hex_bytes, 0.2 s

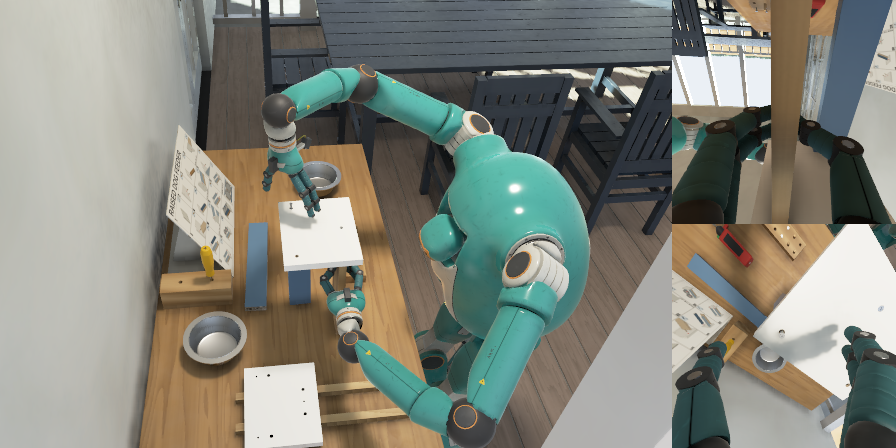R -78 883 1031, 8 100 -1, 79 -7 -61, 126, tips 0 -74 145, 12 73 146, -12 74 147. L 48 1051 965, -12 -1 99, -99 0 -12, 11, tips 0 15 145, 12 -14 146, -12 -13 146. Base. Camera 1283, 2 68 73, 100 -4 0

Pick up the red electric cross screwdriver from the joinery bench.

83E80B7DF8057F175422C8008B57FD80075C8058007667FF800800800800800800FF1800800800800800800800800800800800800
